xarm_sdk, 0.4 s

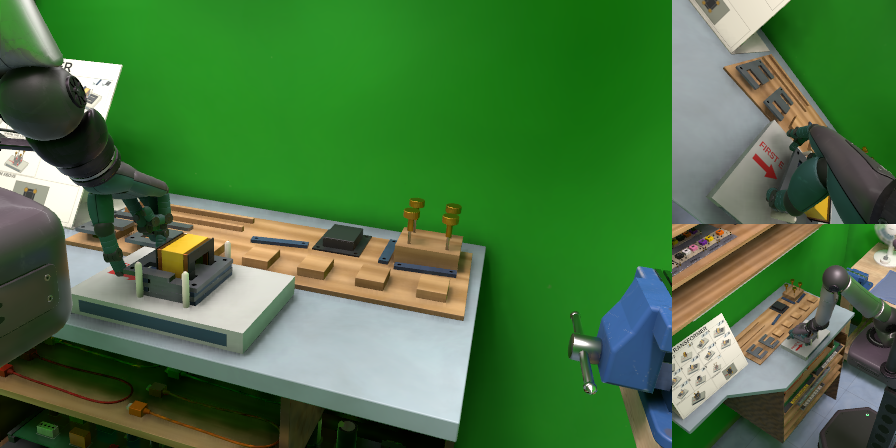R 435 103 62, 2 -17 -98, 99 15 -1, 79, tips 15 13 124, 23 116 119, 4 98 125, -10 40 66, -21 39 59. Base. Camera -103 -341 361, 89 29 -34, 33 -94 6
arm.set_servo_cartesian([435.2, 102.6, 62.0, -179.3, 10.0, 99.0])
arm.set_gripper_position(699)
arm.move_thumb(15.3, 13.0, 124.1)
arm.move_index(22.5, 116.3, 119.5)
arm.move_middle(4.4, 97.6, 125.3)
arm.move_ring(-9.8, 40.4, 65.7)
arm.move_little(-21.4, 39.4, 59.5)
base.move(0.0, 0.0, 0.0)

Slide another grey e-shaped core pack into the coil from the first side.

arm.set_servo_cartesian([436.1, 86.6, 63.4, -179.2, 10.1, 98.3])
arm.set_gripper_position(690)
arm.move_thumb(14.4, 14.1, 125.1)
arm.move_index(22.9, 120.6, 116.9)
arm.move_middle(3.4, 96.6, 125.3)
arm.move_little(-21.2, 39.4, 59.6)
base.move(0.2, 0.0, 0.0)
